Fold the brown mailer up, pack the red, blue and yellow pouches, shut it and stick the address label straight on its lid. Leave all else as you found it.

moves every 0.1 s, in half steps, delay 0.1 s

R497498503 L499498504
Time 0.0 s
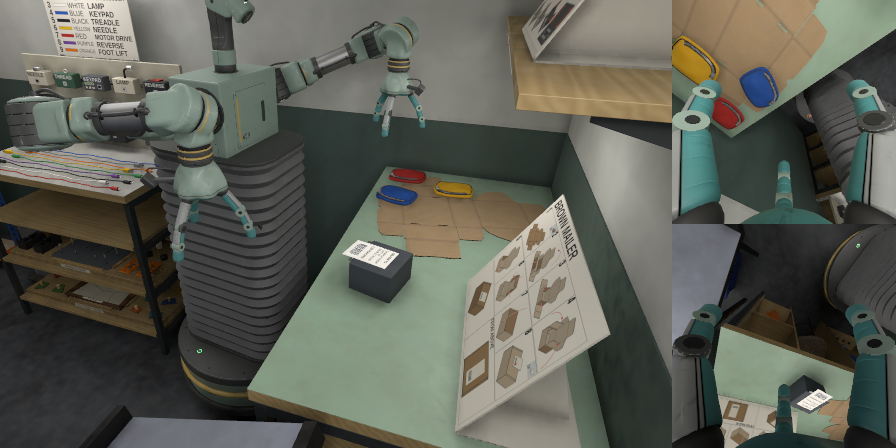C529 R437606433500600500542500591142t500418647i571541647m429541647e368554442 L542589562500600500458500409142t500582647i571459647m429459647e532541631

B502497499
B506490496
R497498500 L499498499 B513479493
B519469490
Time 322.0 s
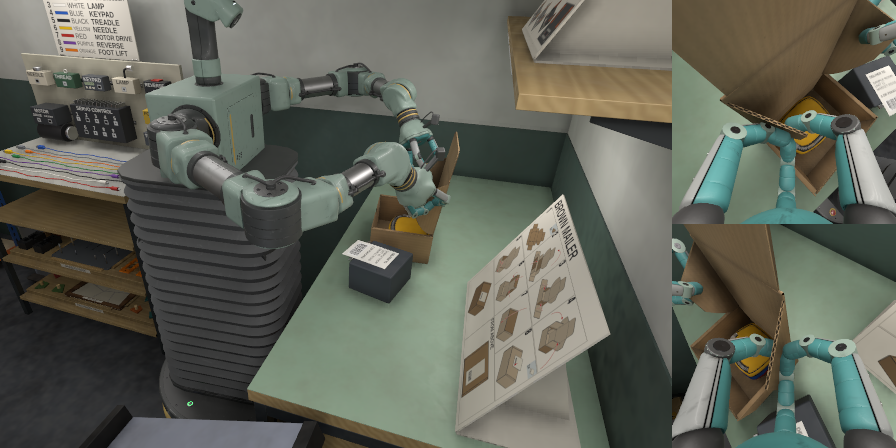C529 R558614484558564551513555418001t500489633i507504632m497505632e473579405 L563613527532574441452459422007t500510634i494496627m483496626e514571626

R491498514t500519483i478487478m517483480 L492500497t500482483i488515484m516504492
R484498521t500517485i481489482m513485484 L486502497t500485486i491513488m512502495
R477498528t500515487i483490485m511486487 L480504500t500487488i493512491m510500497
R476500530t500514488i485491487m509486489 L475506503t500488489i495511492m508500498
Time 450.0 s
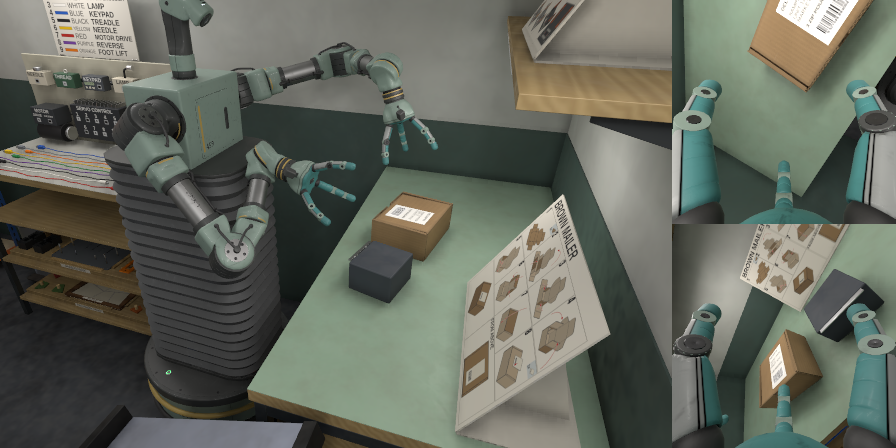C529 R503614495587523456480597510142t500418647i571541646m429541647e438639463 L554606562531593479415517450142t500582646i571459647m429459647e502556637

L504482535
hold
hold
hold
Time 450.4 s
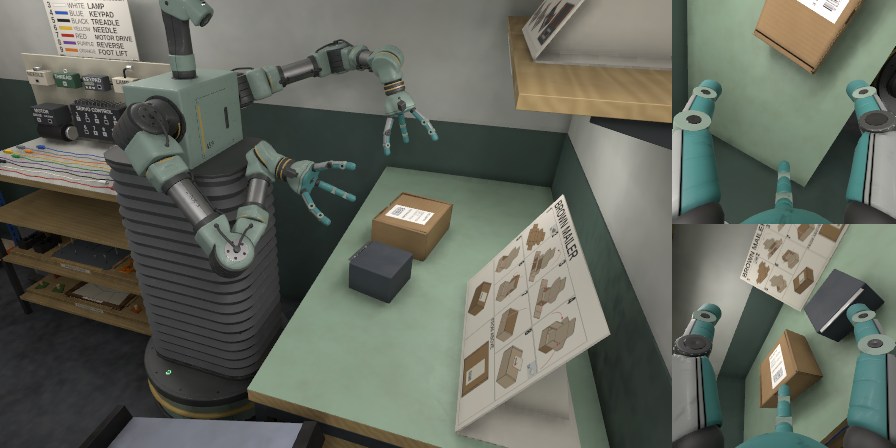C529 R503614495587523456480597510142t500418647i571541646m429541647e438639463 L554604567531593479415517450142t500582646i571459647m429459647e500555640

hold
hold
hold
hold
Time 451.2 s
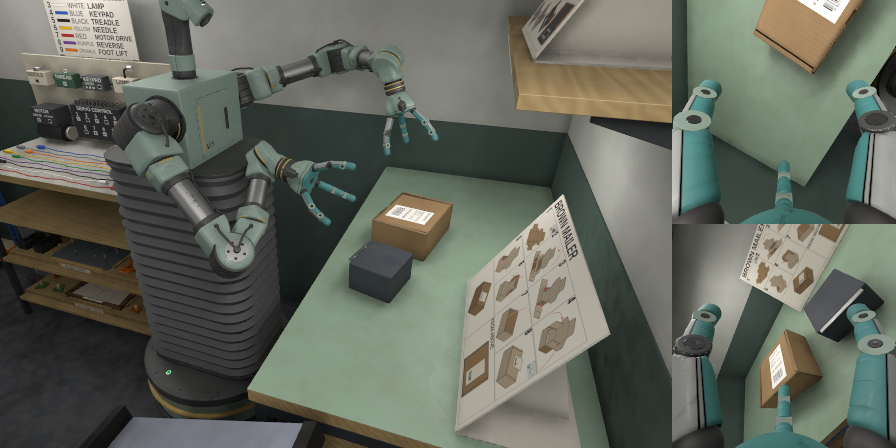C529 R503614495587523456480597510142t500418647i571541646m429541647e438639463 L554604567531593479415517449142t500582646i571459647m429459647e500555640

done
